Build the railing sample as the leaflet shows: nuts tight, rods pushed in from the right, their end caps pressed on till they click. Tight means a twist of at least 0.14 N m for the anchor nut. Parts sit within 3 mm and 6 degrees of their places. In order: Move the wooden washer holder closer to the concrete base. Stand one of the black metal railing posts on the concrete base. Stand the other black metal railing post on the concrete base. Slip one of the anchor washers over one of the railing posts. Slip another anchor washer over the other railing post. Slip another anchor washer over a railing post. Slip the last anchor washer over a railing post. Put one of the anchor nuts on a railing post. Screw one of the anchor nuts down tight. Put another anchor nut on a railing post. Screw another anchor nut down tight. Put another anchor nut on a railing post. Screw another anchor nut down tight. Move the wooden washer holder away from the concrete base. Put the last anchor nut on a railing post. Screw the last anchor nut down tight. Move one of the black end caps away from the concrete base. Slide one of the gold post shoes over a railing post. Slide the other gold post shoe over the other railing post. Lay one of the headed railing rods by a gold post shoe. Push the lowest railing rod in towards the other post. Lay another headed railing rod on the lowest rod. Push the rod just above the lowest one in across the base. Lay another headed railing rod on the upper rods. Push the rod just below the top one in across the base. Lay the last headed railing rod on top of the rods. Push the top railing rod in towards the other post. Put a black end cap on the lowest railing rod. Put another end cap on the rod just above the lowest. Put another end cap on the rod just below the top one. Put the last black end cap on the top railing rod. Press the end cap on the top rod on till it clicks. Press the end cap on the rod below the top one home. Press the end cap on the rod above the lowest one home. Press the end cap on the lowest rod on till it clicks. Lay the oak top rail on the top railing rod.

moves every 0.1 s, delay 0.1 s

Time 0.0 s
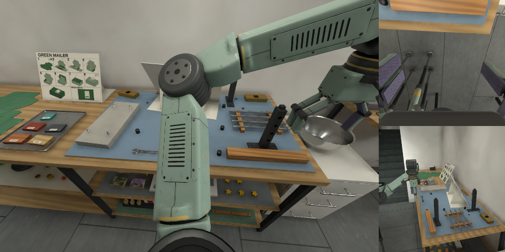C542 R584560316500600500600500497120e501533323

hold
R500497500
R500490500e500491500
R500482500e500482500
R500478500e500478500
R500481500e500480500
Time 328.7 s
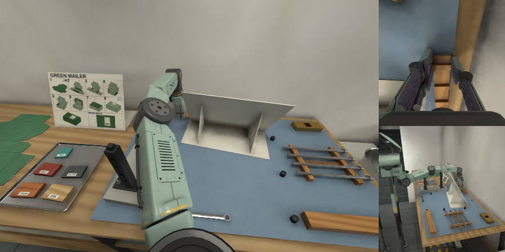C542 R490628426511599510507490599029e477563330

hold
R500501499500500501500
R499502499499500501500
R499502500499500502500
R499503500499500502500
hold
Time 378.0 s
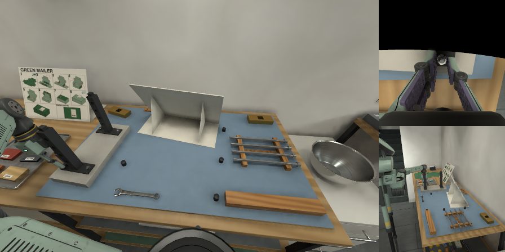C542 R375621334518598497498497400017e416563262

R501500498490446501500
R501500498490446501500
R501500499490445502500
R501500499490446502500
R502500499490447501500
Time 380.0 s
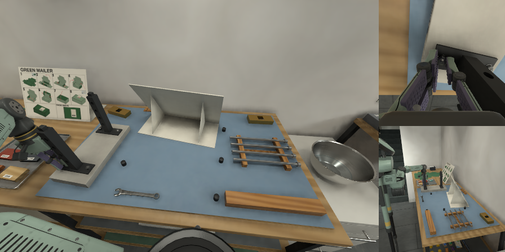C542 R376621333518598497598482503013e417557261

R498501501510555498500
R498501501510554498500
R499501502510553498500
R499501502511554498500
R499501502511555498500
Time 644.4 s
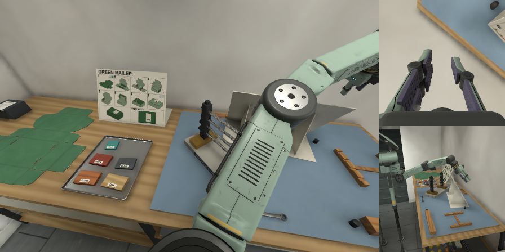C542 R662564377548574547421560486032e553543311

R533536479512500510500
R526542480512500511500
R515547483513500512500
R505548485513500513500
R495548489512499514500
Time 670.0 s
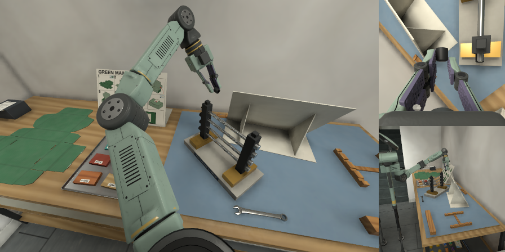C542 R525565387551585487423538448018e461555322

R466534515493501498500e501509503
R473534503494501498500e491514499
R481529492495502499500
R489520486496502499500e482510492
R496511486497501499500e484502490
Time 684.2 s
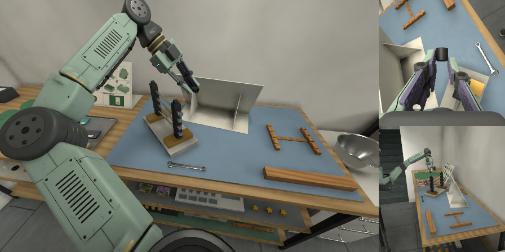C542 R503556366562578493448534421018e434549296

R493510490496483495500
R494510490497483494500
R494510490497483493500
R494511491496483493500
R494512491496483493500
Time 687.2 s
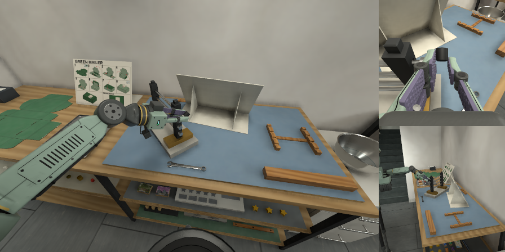C542 R495582358575543550556500417018e413570245

R495500507
R497500504
hold
hold
R503500495
R507499487
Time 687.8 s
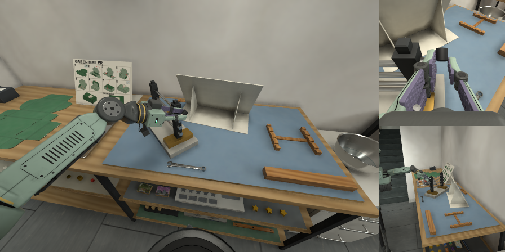C542 R494582360575543550556500417018e413570247

R507496474
R504494464
R500497464
R497502470
R497504480e502514481
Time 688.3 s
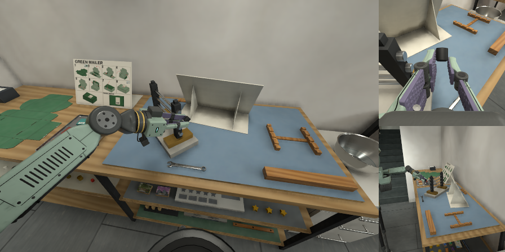C542 R496581346574543551557500418018e414569233

R498504488e501512489
Re500504495
R500501498
hold
hold
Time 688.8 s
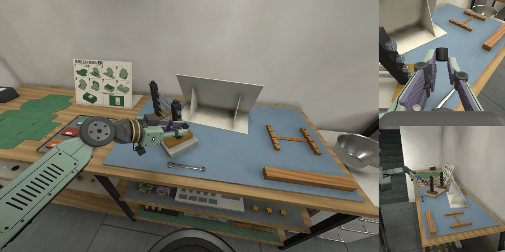C542 R495582340575543551556500417018e415573227

hold
B503503500
B508509500
B514515500
B519521500
B523526500
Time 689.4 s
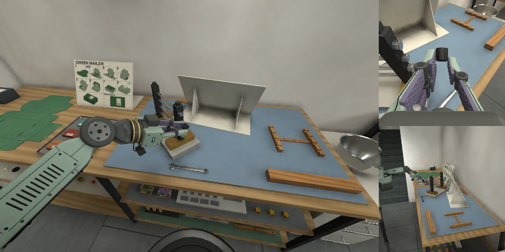C542 R495582340575543551556500417018e415573227

B527531500
B531534500
B534537500
B536540500
B538542501
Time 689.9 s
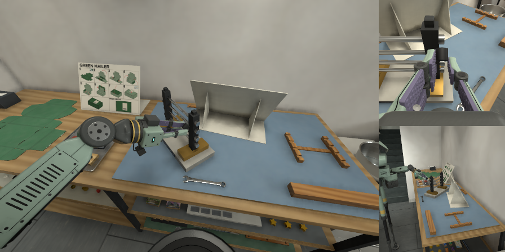C542 R495582340575543551556500417018e415573227

B537540501
B536540500
B535538500
B532535500
B529532500
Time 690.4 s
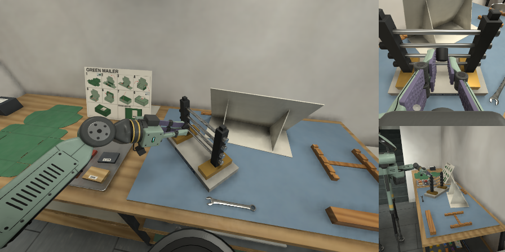C542 R495583340575543551556500417018e415573227

B526529500
B522524500
B517519500
B510512500
B505506500
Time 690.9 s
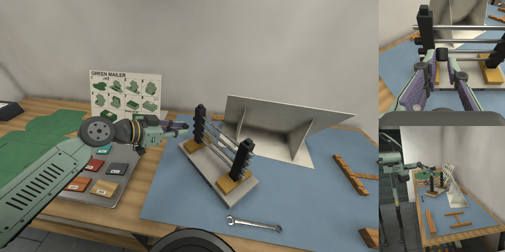C542 R495583340575543551556500417018e415573226

hold
hold
hold
hold
hold
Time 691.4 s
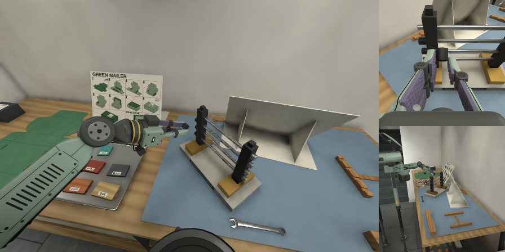C542 R495582340575543551556500417018e415573227

hold
R500492501501503503500
R501484502503507507500
R502478503504511510500
R502476505504513511500
R502475508504514511500
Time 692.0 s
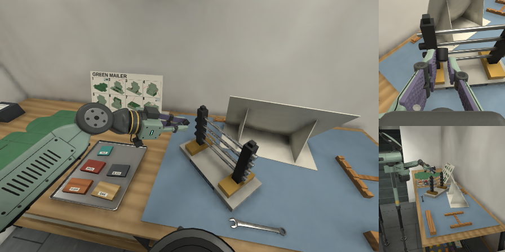C542 R495576341575548545547508412018e414569233

R503475511505514511500
R505478514505514510500
R506481517505514510500
R506483520505515510500
R506487522504515509500
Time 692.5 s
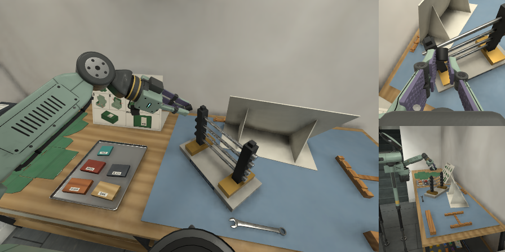C542 R497565346575559531522522405018e415559253

R506491525504516508500
R507496526504516508500
R507500526505516508500
R507504525505516507500
R507509524504516506500
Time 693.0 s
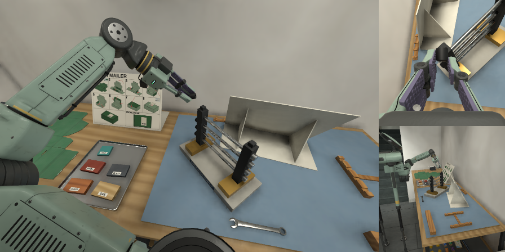C542 R501559360570570512485531406018e423553278

R506514523504517506500
R505517521504517506500
R505520518503517505500
R504523515503517504500
R503524512503517504500
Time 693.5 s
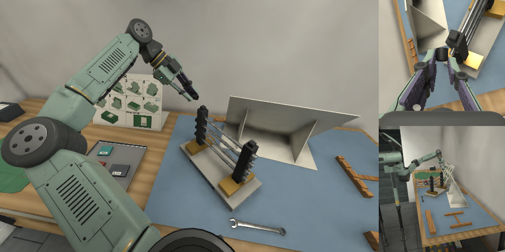C542 R504567373563577494452534419018e434554298

R502527508503518504500
R502527505502518503500
R501523503501515502500
R500517502501512502500
R500510501501506501500
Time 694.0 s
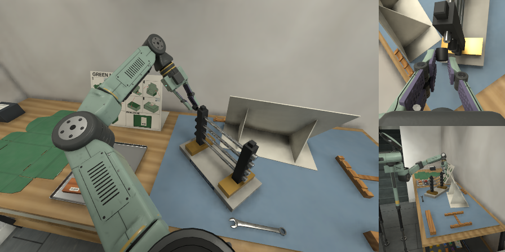C542 R505581377555581478427533441018e443560309

R500504501501502500500
hold
hold
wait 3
R501499500
hold
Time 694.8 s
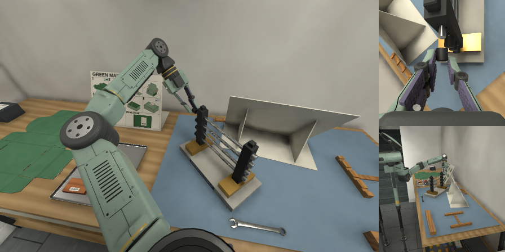C542 R505584377553581476423533446018e444561311

hold
hold
R501498496500500501500
R503496493
R504496492
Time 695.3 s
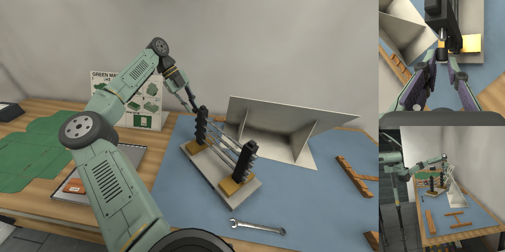C542 R506583376552582476423533446018e444561311

R504498493
R502499496
R501499498
R501500499
hold
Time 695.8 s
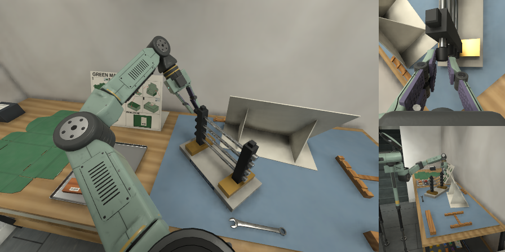C542 R507582374552582476423533446018e442560309

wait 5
R500501500
hold
hold
R501501499
R502501498
R502500498
R501500498
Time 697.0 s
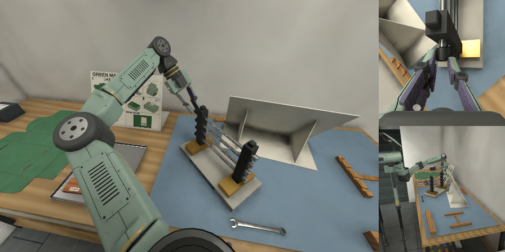C542 R507582373552582476423533445018e442560309

R501500498
R500501498
R500502499
R501502500
R502500500
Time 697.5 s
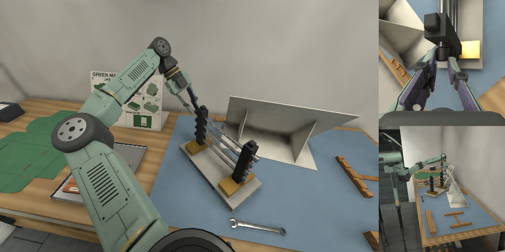C542 R508583372552582476423533445018e441560308

hold
R501499498
R501500497
R501500497
R502500498
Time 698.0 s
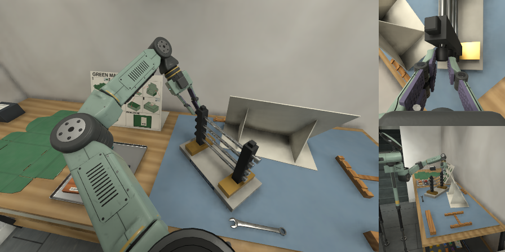C542 R508582371552582476423533446018e441560308

R501501499
R500503500
hold
R499501501
R499500502
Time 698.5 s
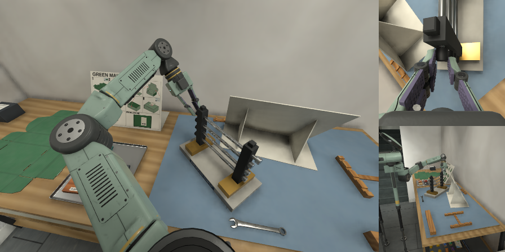C542 R509583371552582476423533446018e441561308

hold
hold
hold
R496498504
R493497508
R494500510
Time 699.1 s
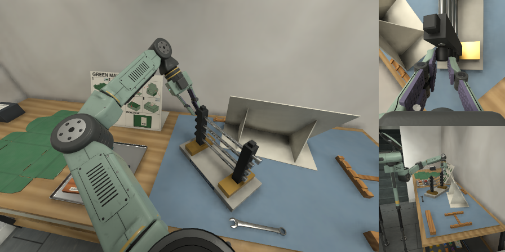C542 R508583372552582476423533445018e441561308

R496504510
R498504507
R499502503
R499501501
hold
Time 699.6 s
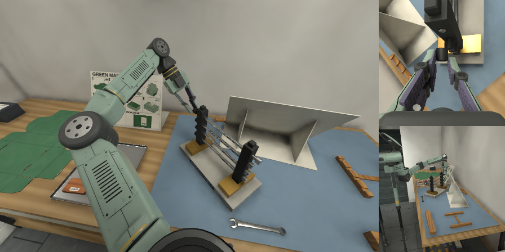C542 R506584376552582476423533446018e443561311

R500500500
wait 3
R502497495501499500500
R504494490501499501500
R505494489
R505496490
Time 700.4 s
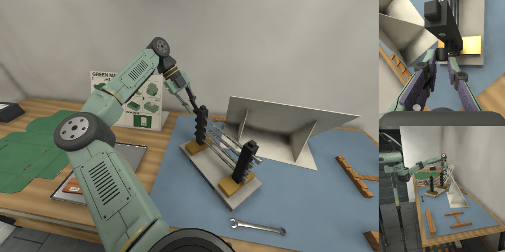C542 R506583374552582477423533445018e442560309

R503499494
R501499498
hold
hold
R500500500500499500500
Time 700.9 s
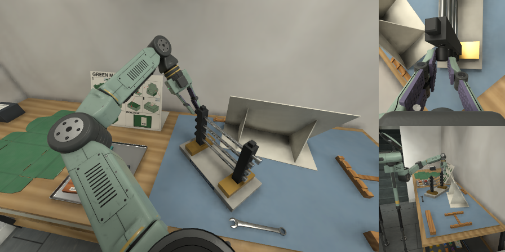C542 R508581371551583477423533445018e441559308

hold
hold
R501500499
R502500498
R502499498
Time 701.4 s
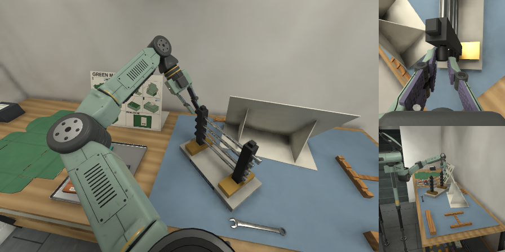C542 R508581371552583477424533444018e440559307

R501499498
R500500498
hold
R500501499
R501501499
R502500500
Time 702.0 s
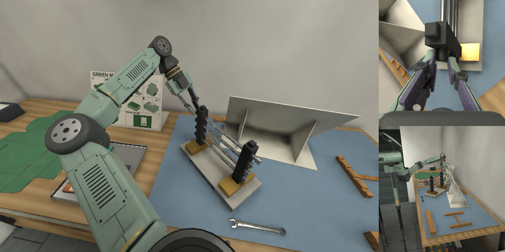C542 R508581370552583477424533444018e440559307

hold
R502500499
R501500498
R502500497
R503500496
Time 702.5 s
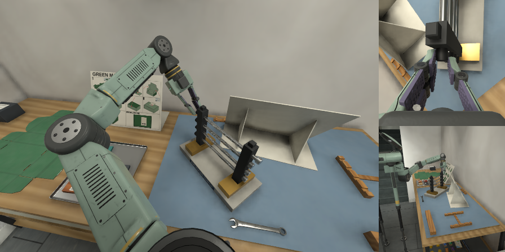C542 R509581370552583478424533444018e440559307

R503502496
R503503496
R501503498
R500503500
R499502502
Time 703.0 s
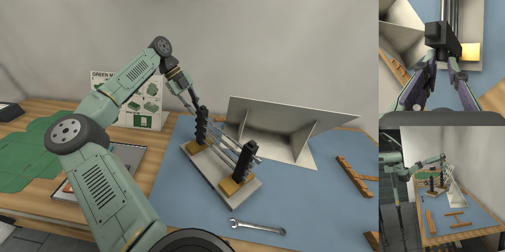C542 R509582370552583478424533444018e440560306

R498502503
hold
hold
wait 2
R500500501
hold
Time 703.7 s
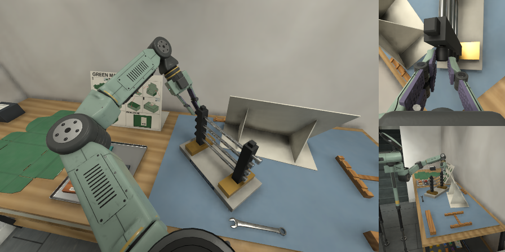C542 R508582371552583477424533444018e440560307

R500499500
hold
R499500500
hold
R499500501
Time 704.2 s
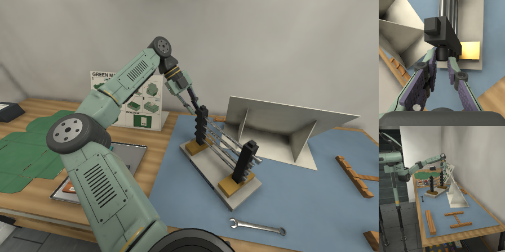C542 R508582371552583477423533444018e440560307

R497499504
R495499508
R495502511
R496505510
R498504506
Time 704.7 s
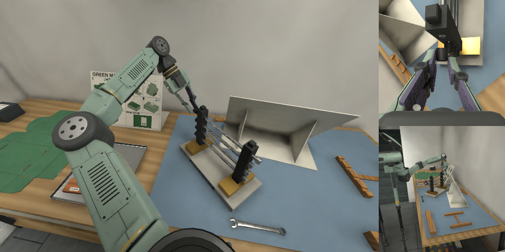C542 R506582375552582477424533444018e442560309

R499502503
hold
hold
R499492499
R499481497
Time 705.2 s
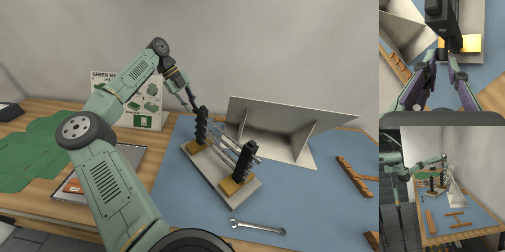C542 R505583376552583477424533444018e443560310

R499467494
R499456490
R498453484
R497459479
R496481476
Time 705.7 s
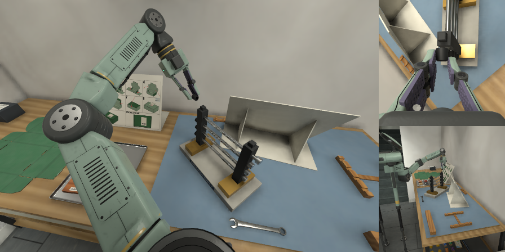C542 R504562370552583478424533444018e444551308

R496502477
R497512483
R499511491
hold
hold
